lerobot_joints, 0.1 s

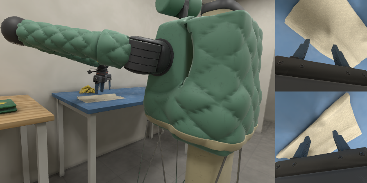R joints 104 27 -110 98 107 -78 -87, 762 -27 867, -13 0 -99, -46 -89 6, 62. L joints 103 40 -107 122 -94 76 -70, 657 88 868, 13 0 -99, 47 -88 6, 62. Torso joints 545. Base. Camera -346 670 1040, 71 -69 -14, -69 -72 4
{"right_j1.pos": 103.8, "right_j2.pos": 27.2, "right_j3.pos": -109.8, "right_j4.pos": 97.7, "right_j5.pos": 107.4, "right_j6.pos": -78.3, "right_j7.pos": -87.0, "right_grip.pos": 56, "left_j1.pos": 103.4, "left_j2.pos": 39.9, "left_j3.pos": -106.9, "left_j4.pos": 122.0, "left_j5.pos": -93.7, "left_j6.pos": 76.4, "left_j7.pos": -70.1, "left_grip.pos": 56, "t1.pos": 544.8, "forward.pos": 0.0, "left.pos": 0.0, "turn_left.pos": 0.0}

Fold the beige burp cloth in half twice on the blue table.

{"right_j1.pos": 102.5, "right_j2.pos": 25.5, "right_j3.pos": -108.7, "right_j4.pos": 95.7, "right_j5.pos": 107.5, "right_j6.pos": -79.0, "right_j7.pos": -95.5, "right_grip.pos": 56, "left_j1.pos": 103.2, "left_j2.pos": 37.9, "left_j3.pos": -107.3, "left_j4.pos": 122.1, "left_j5.pos": -95.2, "left_j6.pos": 76.0, "left_j7.pos": -76.4, "left_grip.pos": 56, "t1.pos": 545.9, "forward.pos": 0.0, "left.pos": 0.0, "turn_left.pos": 0.0}
